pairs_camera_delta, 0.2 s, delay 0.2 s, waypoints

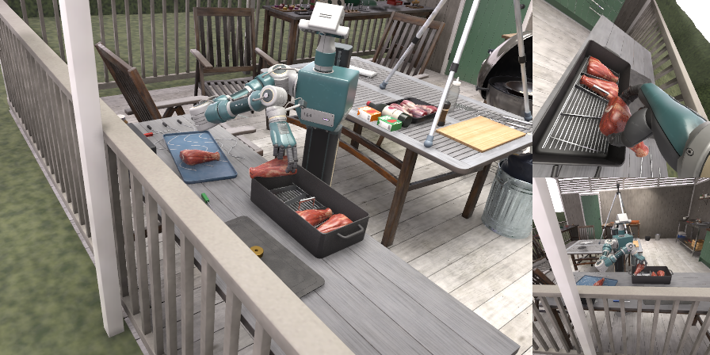R 63 -49 1513, -7 86 51, 37 50 -78, 69, tips 15 6 125, 24 92 125, 6 88 125, -10 43 56, -22 42 51. Base. Camera 888, 8 -86 -50

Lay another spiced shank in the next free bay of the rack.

position x=+89 y=+22 z=-1 rotation rx=+2.0 ry=-21.1 rz=-12.6 grip=-14 thumb thumb_x=+2 thumb_y=+34 thumb_z=-5 index index_x=-2 index_y=-21 index_z=+0 middle middle_x=+0 middle_y=-14 middle_z=-2 ring ring_x=+0 ring_y=-1 ring_z=+0 little little_x=+0 little_y=+0 little_z=+0 | base forward=+0 left=+0 turn_left=+0.0
